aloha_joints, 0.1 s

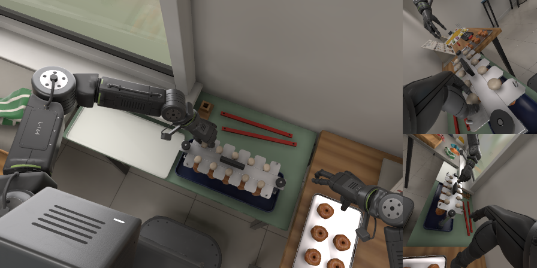R joints 105 93 -114 108 117 -57 -55, 410 -378 1033, 0 0 -100, 50 86 0, 81, tips 13 -11 103, 20 88 105, 5 90 105, -9 34 55, -18 33 50. L joints 80 30 -107 98 98 -36 -32, 449 -7 922, 0 0 -100, 1 100 0, 9, tips 13 -24 104, 13 -55 105, 6 -37 55, -9 -35 48, -18 -35 44. Torso joints 800. Base. Camera 159 -131 1839, 32 15 -93, 38 -92 -2
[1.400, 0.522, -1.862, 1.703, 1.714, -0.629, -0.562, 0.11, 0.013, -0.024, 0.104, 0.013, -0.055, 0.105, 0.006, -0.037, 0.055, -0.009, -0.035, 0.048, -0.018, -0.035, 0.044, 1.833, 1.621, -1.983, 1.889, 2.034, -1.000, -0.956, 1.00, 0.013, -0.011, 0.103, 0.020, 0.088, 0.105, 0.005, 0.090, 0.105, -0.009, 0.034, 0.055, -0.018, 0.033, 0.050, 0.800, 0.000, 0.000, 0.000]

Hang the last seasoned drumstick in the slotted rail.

[1.399, 0.522, -1.862, 1.701, 1.714, -0.629, -0.564, 0.00, 0.013, -0.030, 0.103, 0.014, -0.048, 0.104, 0.005, -0.037, 0.055, -0.009, -0.035, 0.049, -0.018, -0.035, 0.044, 1.833, 1.621, -1.983, 1.889, 2.034, -1.000, -0.957, 1.00, 0.013, -0.005, 0.105, 0.020, 0.086, 0.106, 0.005, 0.088, 0.105, -0.009, 0.034, 0.055, -0.018, 0.033, 0.049, 0.800, 0.000, 0.000, 0.000]
